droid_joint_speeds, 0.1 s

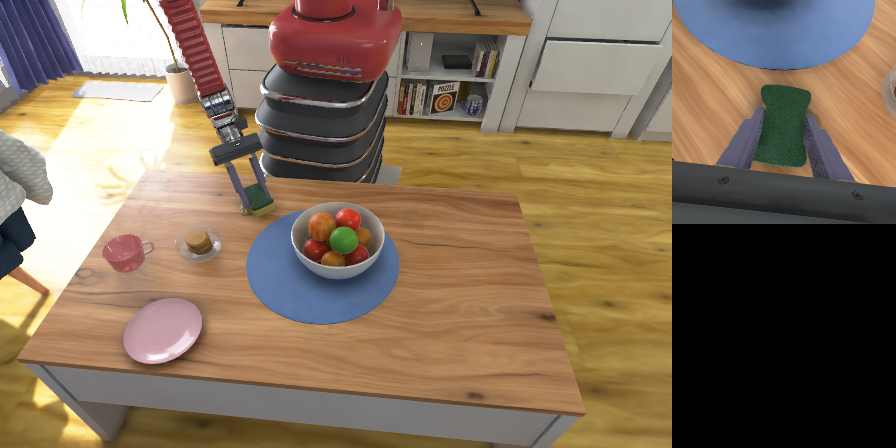R joints 34 73 117 -71 -39 -16, 423 -78 23, 38 46 -81, 77 -64 0, 50. Camera 1217 360 785, -69 -19 -70, -26 96 0

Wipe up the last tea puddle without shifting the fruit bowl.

[0.02, 0.00, -0.26, -0.35, 0.07, 0.42, 0.62]
